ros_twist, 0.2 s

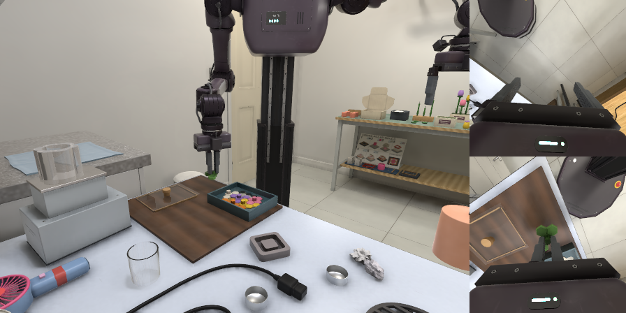R 294 -233 76, 0 0 -100, -46 89 0, 11. L 361 423 305, 0 0 -100, 0 100 0, 110. Base. Camera 1109 -116 370, -96 -5 -29, -5 100 0

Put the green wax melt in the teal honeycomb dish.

right_twist: {linear: {x: 0.090, y: 0.142, z: 0.001}, angular: {x: 0.00, y: 0.01, z: 1.19}}
right_gripper: {position: 0.000}
left_twist: {linear: {x: 0.000, y: 0.000, z: 0.000}, angular: {x: 0.00, y: 0.00, z: 0.00}}
left_gripper: {position: 0.110}
cmd_vel: {linear: {x: 0.000, y: 0.000}, angular: {z: 0.00}}
